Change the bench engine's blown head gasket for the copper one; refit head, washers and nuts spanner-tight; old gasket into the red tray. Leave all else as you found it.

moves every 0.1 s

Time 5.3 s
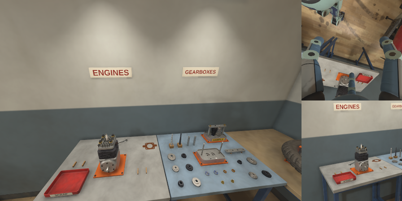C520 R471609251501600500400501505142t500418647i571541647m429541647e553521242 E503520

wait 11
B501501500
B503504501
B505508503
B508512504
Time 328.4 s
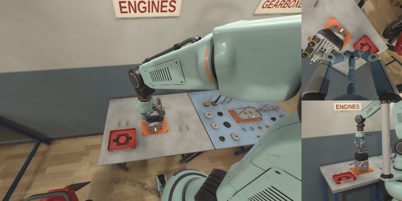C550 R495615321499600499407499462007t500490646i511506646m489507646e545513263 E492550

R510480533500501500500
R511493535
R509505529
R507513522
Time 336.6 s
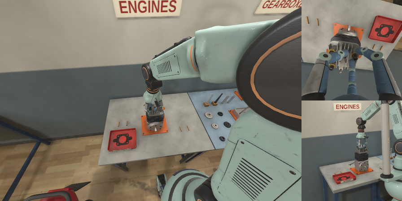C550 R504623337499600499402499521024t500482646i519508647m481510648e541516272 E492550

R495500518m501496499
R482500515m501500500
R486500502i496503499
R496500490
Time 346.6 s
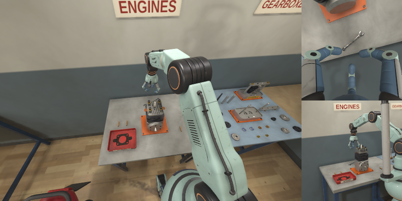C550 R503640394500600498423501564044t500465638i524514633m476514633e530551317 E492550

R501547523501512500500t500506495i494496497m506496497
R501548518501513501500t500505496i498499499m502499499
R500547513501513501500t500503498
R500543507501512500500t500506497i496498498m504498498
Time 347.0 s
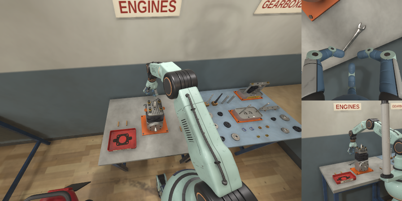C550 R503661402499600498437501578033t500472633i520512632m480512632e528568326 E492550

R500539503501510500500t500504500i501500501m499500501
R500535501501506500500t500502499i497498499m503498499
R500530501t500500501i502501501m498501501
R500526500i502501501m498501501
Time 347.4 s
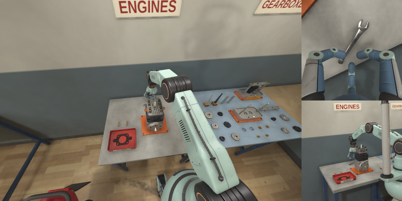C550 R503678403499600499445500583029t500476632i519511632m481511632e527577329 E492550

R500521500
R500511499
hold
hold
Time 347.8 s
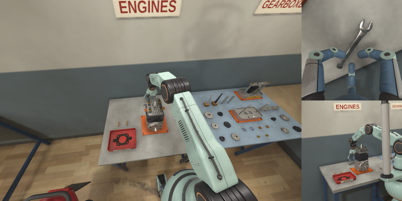C550 R503682403499600499445500583032t500476632i521512632m479512632e527580330 E492550

hold
R501510501500501500500
R502519502
R502518501499501499500
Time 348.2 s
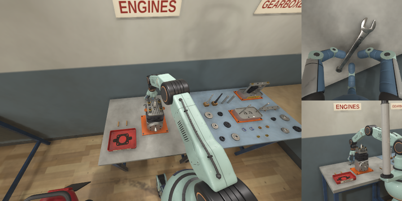C550 R504687403499600499446501584032t500476632i521512632m479512632e527583330 E492550

R501512500
R500508500500500500500
R500505500
hold
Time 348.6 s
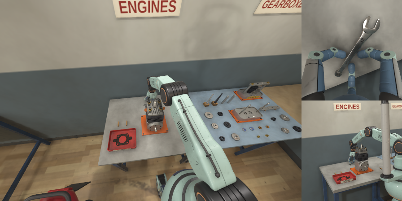C550 R504690403500600499446501584032t500476632i521512632m479512632e527586331 E492550

hold
Rt500505500i496498500m504498500
hold
Rt500505500i496498500m504498500
Rt500503500i496498500m504498500
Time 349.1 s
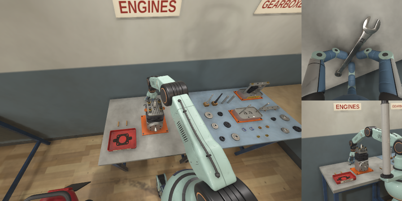C550 R504690403500600499446501584023t500481632i517510632m483510632e527586331 E492550

Rt500503500i496498500m504498500
Rt500503500i496498500m504498500
Rt500498500i496497500m504498500
Ri496497500m504497500
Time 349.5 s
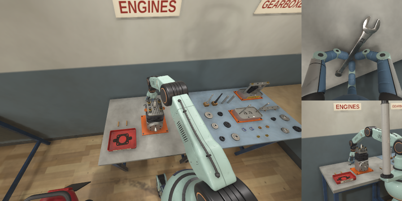C550 R504690403500600499446501584017t500482633i513508633m487508632e527586331 E492550

Ri496497500m504497500
Ri496497500m504497500
Ri496497500m504497500
Ri496497500m504497500
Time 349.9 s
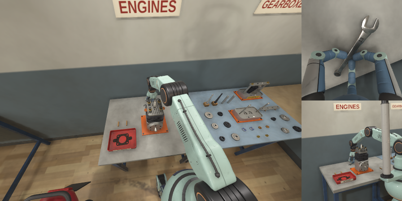C550 R504690403500600499446501584011t500480633i509506633m491505633e527586331 E492550

Ri496497500m504497500
Ri496497500m504497500
Rt500505498i497498497m503498497
Ri496497496m504497496
Rt500507498i495497496m505497496
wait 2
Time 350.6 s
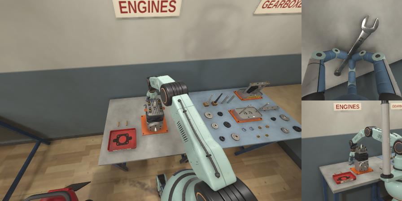C550 R504690403500600499446501584008t500481633i507505633m493505633e527586331 E492550

R499494500i495496496
R499485500
R500474501
R500465500500498500500
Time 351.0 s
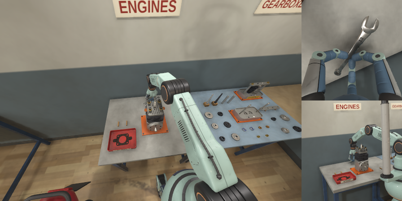C550 R504682403500600499446501584007t500481633i507505633m493505633e527582330 E492550

R500457500500489500500
R500451500500478500500
R500447500500470500500
R500447500500467499500
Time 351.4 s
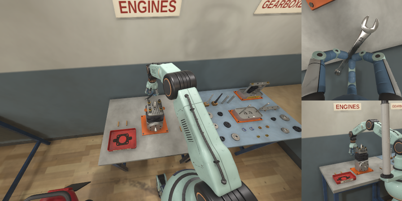C550 R504663403500600499424500565007t500481633i507505633m493505633e528569326 E492550

R500445500500465499500
R500446500499465499500
R500446500499465499500
R500446500499465500500
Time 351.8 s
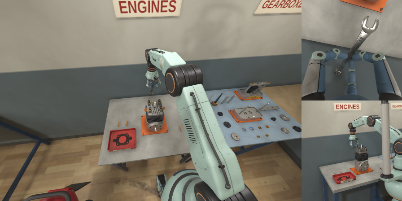C550 R504637403501600499401501512007t500481633i507505633m493505633e529560322 E492550

R500446500500465500500
R498447497500464499500
R492455485500464499500
R485467471499465500500
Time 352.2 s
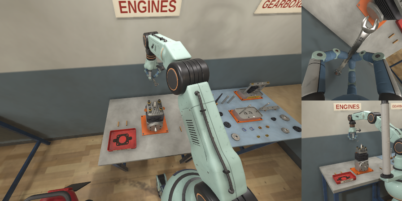C550 R501616398501600500409501459007t500481633i507505633m493505633e529553318 E492550

R479481460499465500500
R476493454500465499500
R475499452500465499500
R475500452499465500500
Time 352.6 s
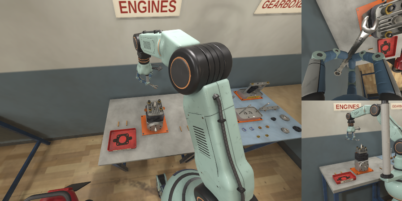C550 R491613379502600501442502418007t500481633i507505633m493505633e528537303 E492550

R475500452499465500500
R476500453500465500500
R477500455500465500500
R479500460499468500500
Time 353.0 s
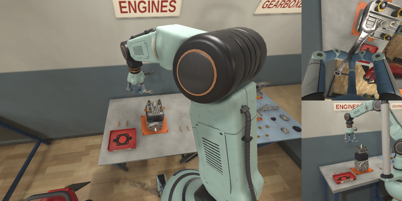C550 R481613359501600502491502400007t500481634i507505633m493505633e528527290 E492550

R482503465499477500500
R485509471499488500500
R490515480
R494519489500499500500
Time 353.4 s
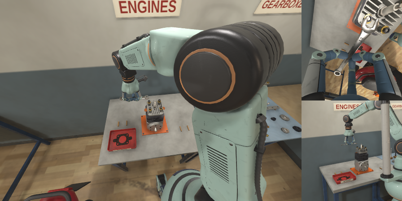C550 R476618348501600501507501400007t500481634i507505633m493505633e527524285 E492550

R497518495505500500500
R499514498509500499500
R500507499
hold
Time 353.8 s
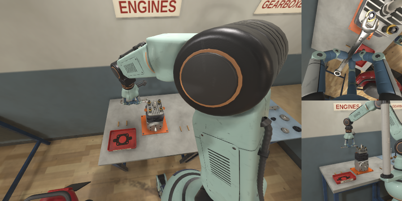C550 R475623347502600509508509401007t500481634i507505633m493505633e526524283 E492550

hold
hold
R499502499499500501500
R497504498498500502500
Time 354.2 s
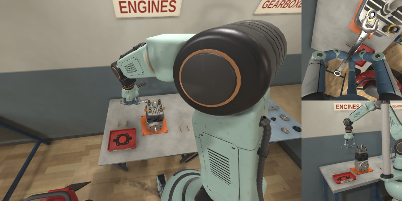C550 R475624347501600508508508401007t500481634i507505633m493505633e526524283 E492550

R497506499498501501500
R498507500
R501505500
R503502501
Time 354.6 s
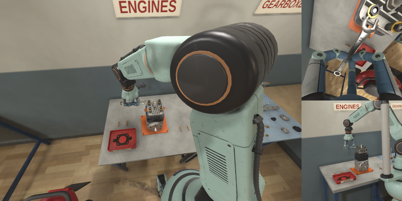C550 R475626347501600507507507400007t500481634i507505633m493505633e526525284 E492550

R503500501
hold
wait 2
R501500500500499500500
R502501500
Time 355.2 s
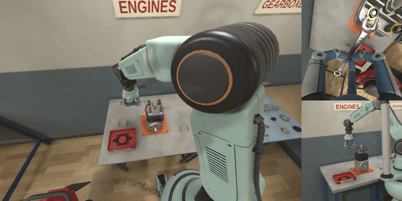C550 R475626347501600507507507401007t500481634i507505633m493505633e526525284 E492550

R503501501500499500500
R503500501
R504500501
R504500501
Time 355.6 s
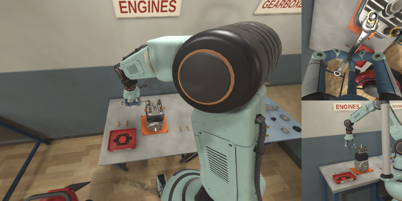C550 R476626347500600507508507401007t500481634i507505633m493505633e526524284 E492550

R504500501
R503499501
R504499501
R504500501
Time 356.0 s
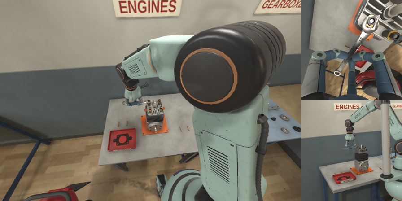C550 R478626348500600507508507401007t500481634i507505633m493505633e527524284 E492550

R502500501
hold
hold
hold
R500499504500505500500
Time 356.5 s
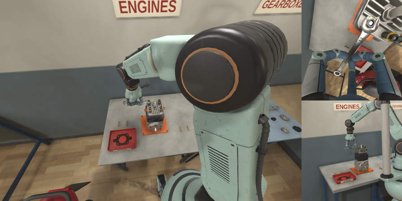C550 R479626348500600507508507401007t500481634i507505633m493504633e527524284 E492550

R500499508501510500500
R500500509501512501500
R500500509501513501500
R501500511501514500500
